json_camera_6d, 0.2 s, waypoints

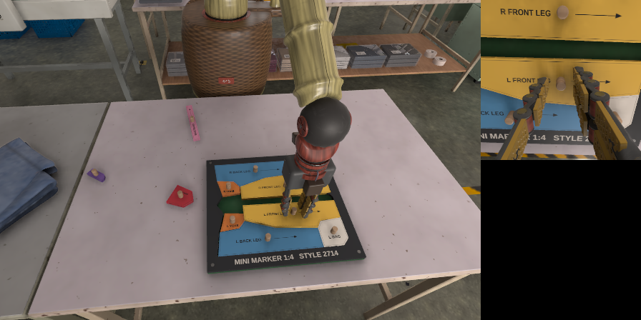R 135 119 632, -1 65 76, 99 -12 12, 34. Base. Camera 1401, 1 -65 -76
{"arm": {"position": [0.135, 0.119, 0.632], "rotation": [-0.164, -0.749, 0.642, 0.986, -0.117, 0.116], "gripper": 0.034}, "base": [0.000, 0.000, 0.000]}

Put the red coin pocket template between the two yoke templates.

{"arm": {"position": [0.135, 0.116, 0.630], "rotation": [-0.173, -0.749, 0.640, 0.985, -0.126, 0.118], "gripper": 0.036}, "base": [0.000, 0.000, 0.000]}
